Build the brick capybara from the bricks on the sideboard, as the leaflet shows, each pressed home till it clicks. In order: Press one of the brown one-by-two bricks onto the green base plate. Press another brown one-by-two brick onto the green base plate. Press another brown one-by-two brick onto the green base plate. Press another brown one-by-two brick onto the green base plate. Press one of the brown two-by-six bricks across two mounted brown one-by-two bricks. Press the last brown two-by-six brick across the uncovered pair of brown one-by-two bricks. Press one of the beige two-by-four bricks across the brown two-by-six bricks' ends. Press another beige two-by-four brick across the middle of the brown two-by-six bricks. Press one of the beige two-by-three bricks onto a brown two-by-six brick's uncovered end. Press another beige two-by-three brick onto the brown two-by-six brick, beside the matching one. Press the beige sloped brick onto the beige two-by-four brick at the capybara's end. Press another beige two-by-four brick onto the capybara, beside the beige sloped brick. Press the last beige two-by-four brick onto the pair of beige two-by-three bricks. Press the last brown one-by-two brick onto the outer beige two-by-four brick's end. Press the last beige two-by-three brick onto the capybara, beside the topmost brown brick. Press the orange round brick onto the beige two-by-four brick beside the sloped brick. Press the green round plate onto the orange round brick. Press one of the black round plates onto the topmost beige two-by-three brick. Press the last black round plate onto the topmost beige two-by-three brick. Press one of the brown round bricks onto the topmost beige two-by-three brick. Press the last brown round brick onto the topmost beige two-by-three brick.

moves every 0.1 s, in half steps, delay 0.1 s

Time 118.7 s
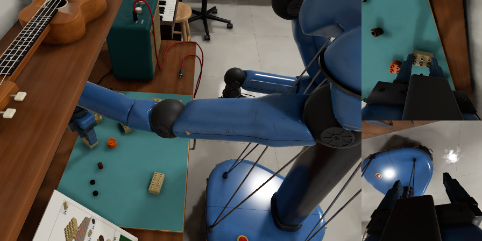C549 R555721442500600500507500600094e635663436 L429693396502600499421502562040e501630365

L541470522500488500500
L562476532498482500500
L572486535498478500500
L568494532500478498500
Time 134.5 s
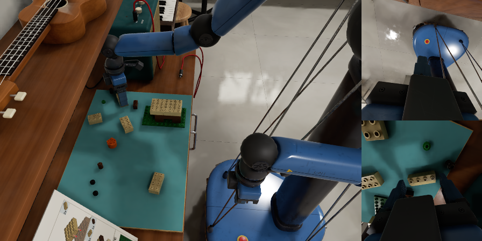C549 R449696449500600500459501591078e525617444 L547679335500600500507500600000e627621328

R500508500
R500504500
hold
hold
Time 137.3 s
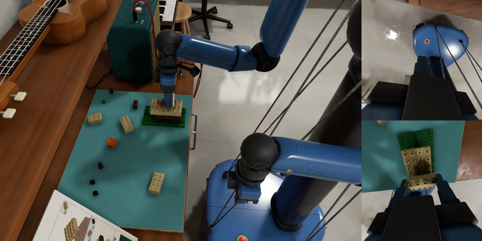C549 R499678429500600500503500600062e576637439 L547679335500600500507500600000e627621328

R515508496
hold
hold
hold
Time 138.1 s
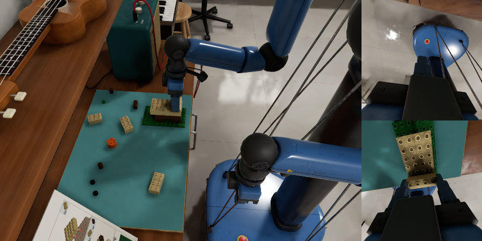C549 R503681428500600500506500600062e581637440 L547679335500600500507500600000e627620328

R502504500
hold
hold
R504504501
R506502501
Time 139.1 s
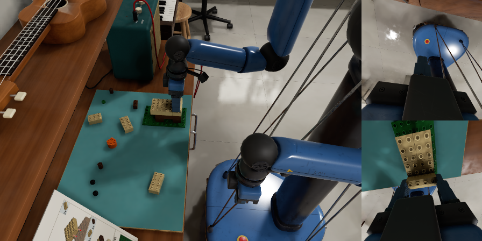C549 R504681428500600500506500600062e582637440 L547679335500600500507500600000e627620328

R500510500
R500518500
R500524500
R500528500
R500526500
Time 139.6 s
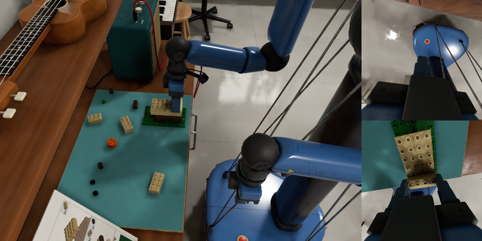C549 R504682428499600500506500600062e582637440 L548679335500600500507500600000e627620328

R500524500
R500514500
R500504500
R502502500
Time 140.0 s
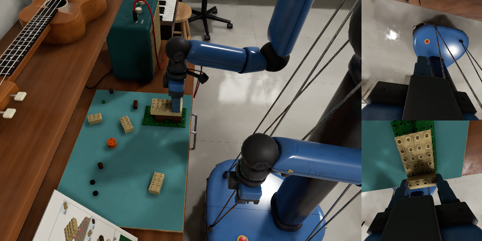C549 R504682428499600500506500600062e582637440 L548679335500600500507500600000e627620328

hold
hold
R500500500500500500515
hold
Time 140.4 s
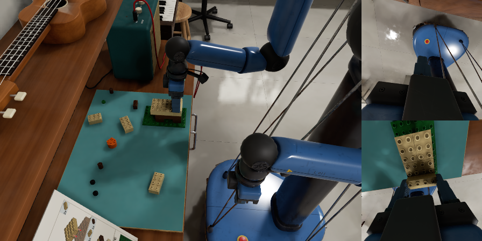C549 R504682428500600500506500600062e582637440 L547679335500600500507500600000e627621328

hold
R500498500
hold
hold
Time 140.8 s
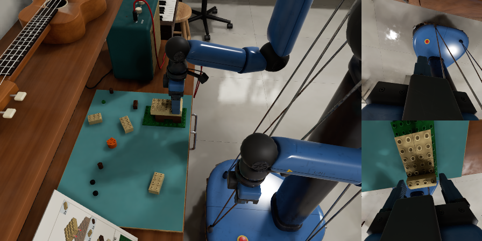C549 R504682428500600500506500600077e582637440 L547679335500600500507500600000e627621328

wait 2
R500478500
R498458498
R498460490500502500500
R494472473
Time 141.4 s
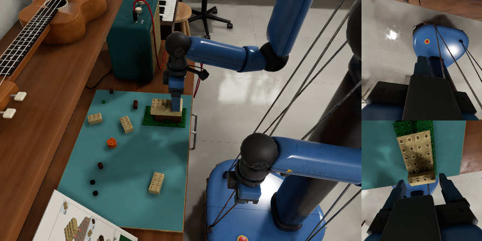C549 R504677428499600500506500600077e581637440 L547679335500600500507500600000e627620328

R487486441500504498500
R479500412500506498500
R474512389500508500500
R472520376498508500500
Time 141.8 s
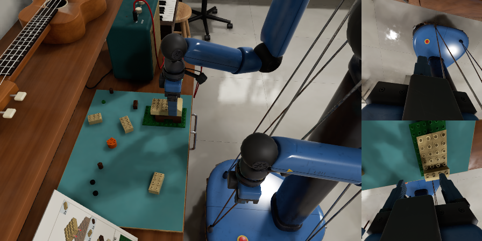C549 R501674416500600500510499600077e575637437 L547679335500600500507500600000e627621328

R471526372498508500500
R471532370498510500500
R473538371498510500500
R473538373498508502500
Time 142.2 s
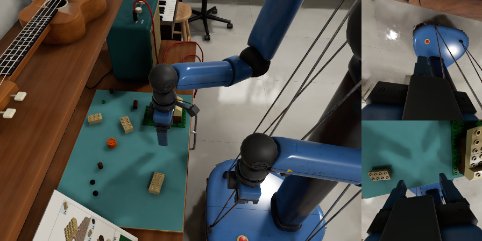C549 R495680388501600501516499599077e562634428 L547679335500600500507500600000e627621328

R473536383498508502500
R477532399498508502500
R484526431
R492518460498502500500
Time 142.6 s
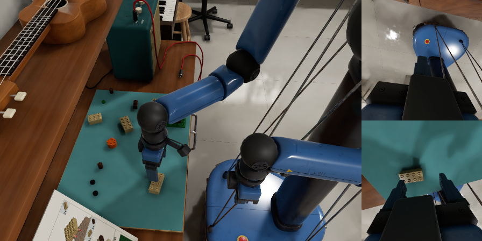C549 R489688363500600501523499597077e551627413 L547679335500600500507500600000e627620327

R496508483
R499502496
hold
hold
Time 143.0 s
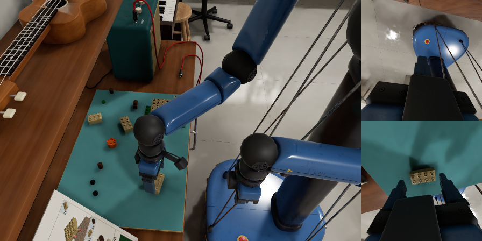C549 R488690357500600500523500597077e548625410 L547679335500600500507500600000e627620328

R500518502
R499534504
R502532502
R500520500
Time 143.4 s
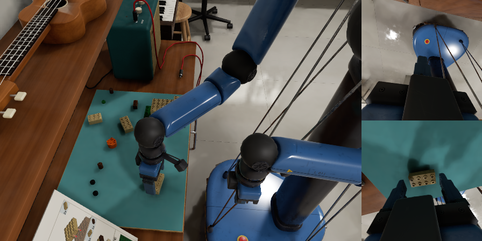C549 R488695358500600500523500597077e548624409 L547679335500600500507500600000e627620328

R500514500
R500510500
R500506500
hold
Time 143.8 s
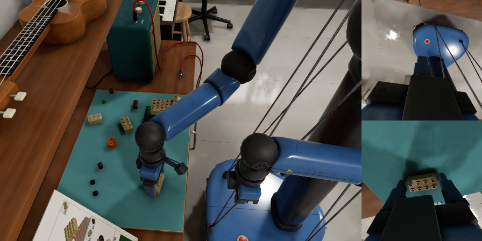C549 R488698358500600500523500597077e547624409 L547679335500600500507500600000e627620328

R502502500
hold
hold
hold
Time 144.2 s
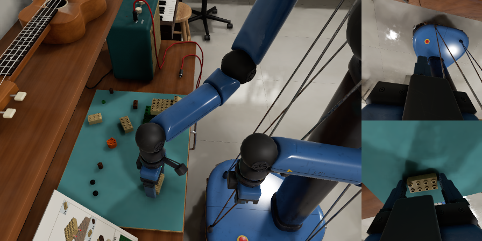C549 R488698358500600500523500597077e547624409 L547679335500600500507500600000e627620328

hold
hold
hold
R500498502
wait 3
R502500500500500500474
hold
R500500500
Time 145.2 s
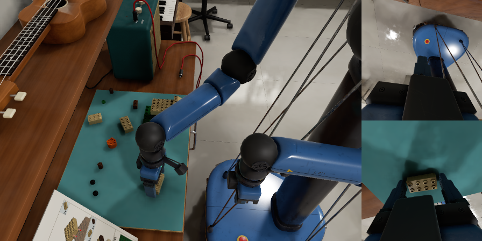C549 R488698358500600500523500597077e548624409 L547679335500600500507500600000e627620328

hold
hold
hold
hold
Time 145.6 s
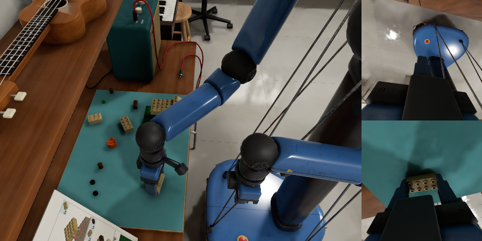C549 R488698358500600500523500597062e548624409 L547679335500600500507500600000e627620328

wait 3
R500486500
R502474502
R502464512
R502458527500498500500
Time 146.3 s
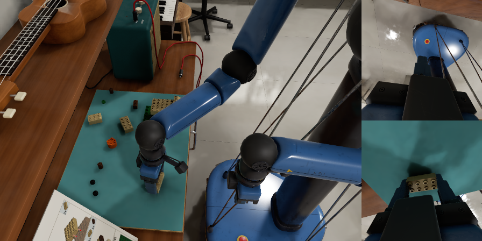C549 R489695358500600500523500597062e548625410 L547679335500600500507500600000e627620328

R505454557500496500500
R509452590500494500500
R511452613502492500500
R511452625502492500500
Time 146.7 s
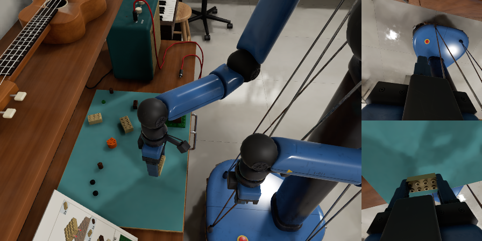C549 R490685370500600499521501598062e554630418 L547679335500600500507500600000e627621328

R513456629502492498500
R513462629502490498500
R513470629502490500500
R513478627502492500500
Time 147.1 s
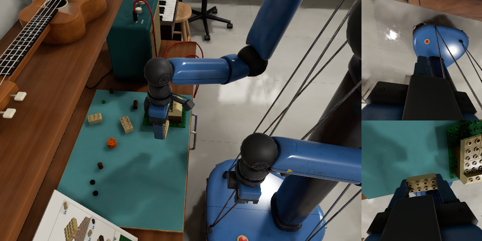C549 R493675401500600499513501599062e566635433 L547679335500600500507500600000e627620328

R511490617502492498500
R509502602502492498500
R507512572
R504516541502498500500
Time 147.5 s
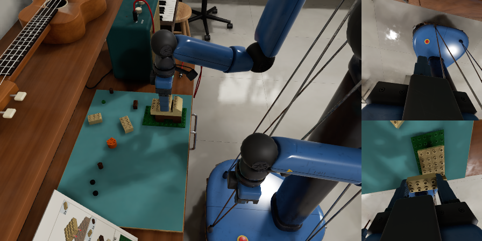C549 R495673423500600499507501600062e570636437 L547679335500600500507500600000e627620328

R501512518
hold
hold
R500506500
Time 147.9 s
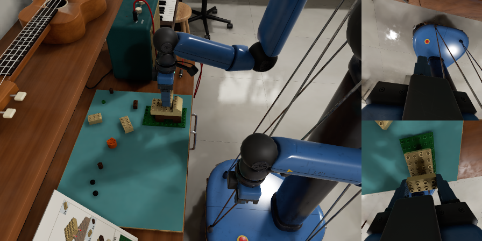C549 R495675428500600500507500600062e572636438 L547679335500600500507500600000e627620328

R500512502
R502518502
R502522500
R502520498
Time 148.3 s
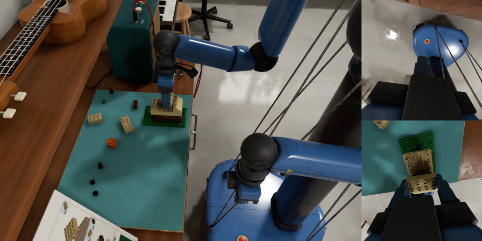C549 R496678429500600500507500600062e573637439 L547679335500600500507500600000e627620328

R502516498
R502510500
R500506500
R500504500
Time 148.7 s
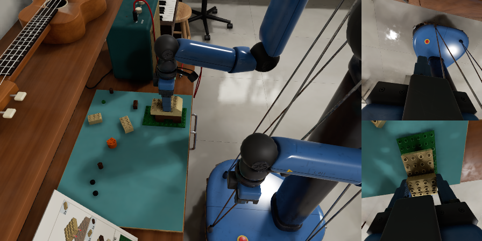C549 R496681429500600500507500600062e574637439 L547679335500600500507500600000e627620328

hold
hold
R500510500
R500518500
R500524500
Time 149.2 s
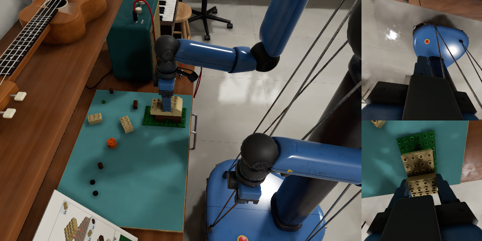C549 R496682428500600500506500600062e574637439 L548679335500600500507500600000e627620328

R500528500
R500526502500500500500
R500524502
R500514500
R500504500
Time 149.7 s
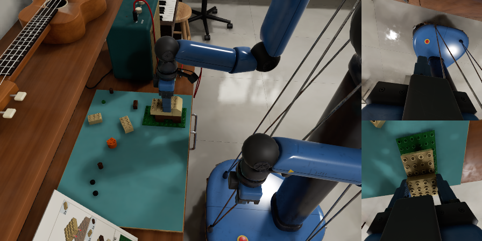C549 R496682428500600500507500600062e574637439 L548679335500600500507500600000e627620328

R500502500
hold
hold
R500500500500500500510
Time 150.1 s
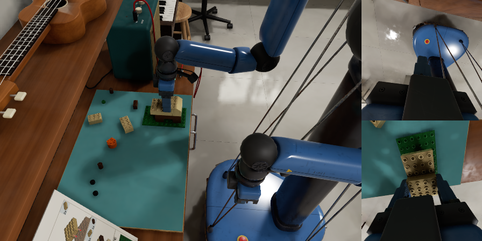C549 R496682429500600500506500600062e574637439 L547679335500600500507500600000e627621328

R500498500500500500508
hold
hold
hold
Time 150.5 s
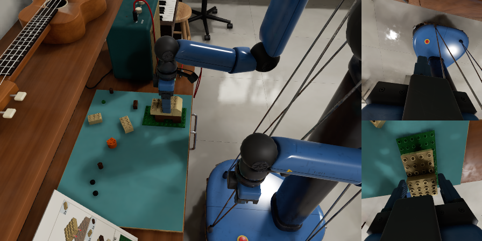C549 R496682429500600500506500600072e574637439 L547679335500600500507500600000e627621328

hold
hold
hold
R500482500
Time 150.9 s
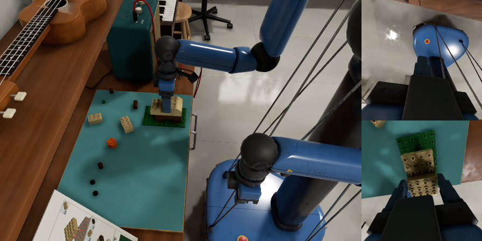C549 R496682428500600500506500600070e574637439 L547679335500600500507500600000e627621328

R500464500
R492462497500506500500
R481470493500516500500
R461480488500532500500
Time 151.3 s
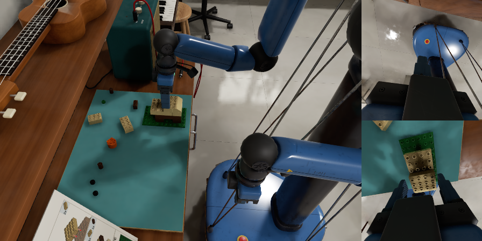C549 R495675428500600500510500599070e572637438 L547679335500600500507500600000e627620328

R442492481500546498500
R427504475500558500500
R419514472500564500500
R417524471498568500500
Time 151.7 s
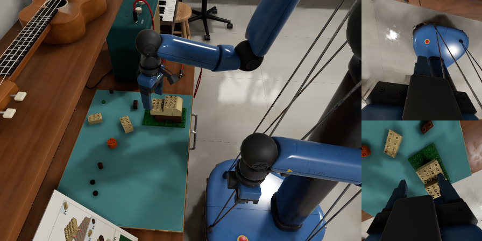C549 R481675424500600500546500589070e560634436 L547679335500600500507500600000e627620328

R417534471498568502500
R423546474500562502500
R435552478500552502500
R454548483500536502500
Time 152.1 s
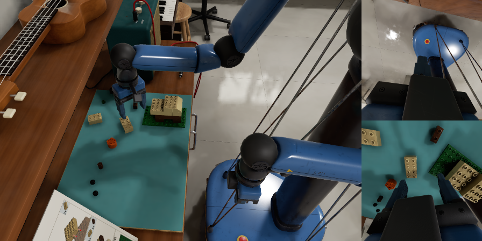C549 R464683418501600500582499557070e544628433 L547679335500600500507500600000e627620328

R475538490500520502500
R490522497500510502500
hold
hold
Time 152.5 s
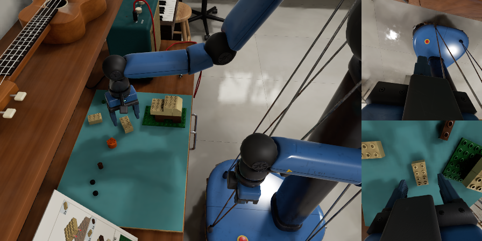C549 R459690416500600500590500544070e537624431 L547679335500600500507500600000e627620328

hold
R498518500500500500475
R496534499
R498532500
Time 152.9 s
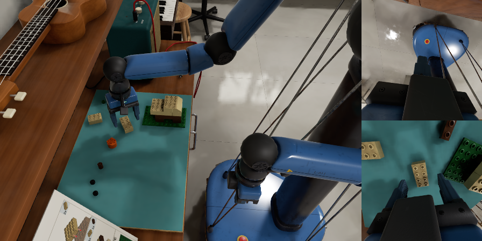C549 R459693416500600500590500544070e537624431 L547679335500600500507500600000e627620328

R500522500
R500514500
R500508500
R500504500
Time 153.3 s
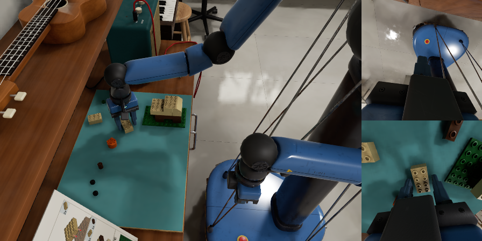C549 R458698416500600500590500544045e535623431 L547679335500600500507500600000e627620328

R500504500
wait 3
R500498500500500500474
hold
hold
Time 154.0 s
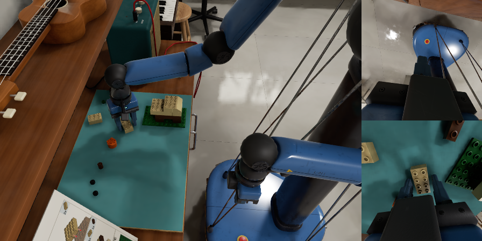C549 R458698416500600500590500544045e535623431 L547679335500600500507500600000e627620328

R500500500
hold
hold
hold
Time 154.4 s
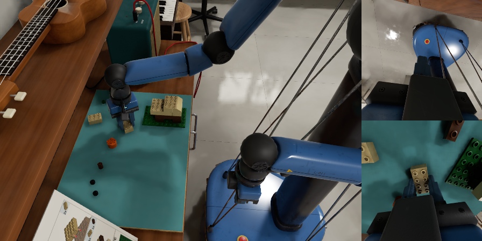C549 R458698416500600500590500544030e535623431 L547679335500600500507500600000e627620328

hold
R500488500
R500474502500498500500
R503464509500494500500
R506460517500486500500
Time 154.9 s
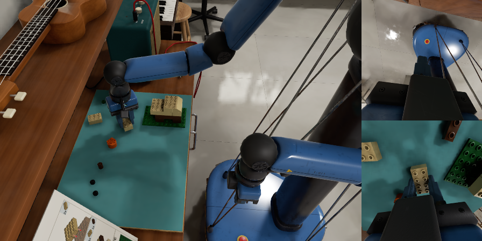C549 R458693416500600500589500546030e537624431 L547679335500600500507500600000e627621328

R513456534500468500500
R522454552500452500500
R537454560500442498500
R552456556500436498500
